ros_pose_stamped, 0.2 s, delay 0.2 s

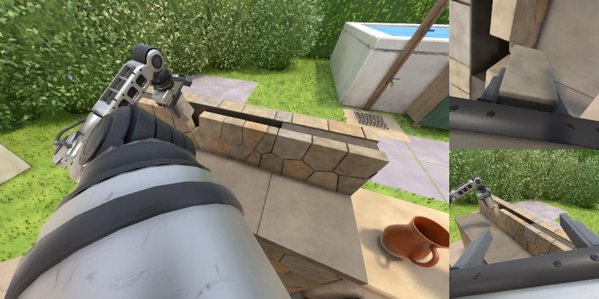R 392 -101 1305, 9 99 -7, 94 -7 33, 110. L 167 640 1064, 30 26 -92, -68 -62 -40, 52. Base. Head 63 43. Camera 78 74 1358, 33 65 -69, 89 -45 0
right_pose: {position: {x: 0.3917, y: -0.1012, z: 1.3047}, orientation: {x: -0.452, y: -0.575, z: -0.574, w: 0.369}}
right_gripper: {position: 0.1100}
left_pose: {position: {x: 0.1665, y: 0.6396, z: 1.0642}, orientation: {x: -0.896, y: 0.396, z: -0.084, w: 0.185}}
left_gripper: {position: 0.0519}
base: {forward: 0.0000, left: 0.0000, turn_left: 0.000}
head: {pan: 1.100, tilt: 0.759}

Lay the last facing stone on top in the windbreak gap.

right_pose: {position: {x: 0.3916, y: -0.1020, z: 1.3047}, orientation: {x: -0.452, y: -0.575, z: -0.574, w: 0.369}}
left_pose: {position: {x: 0.2042, y: 0.6945, z: 1.0874}, orientation: {x: -0.899, y: 0.413, z: 0.057, w: 0.137}}
left_gripper: {position: 0.0367}
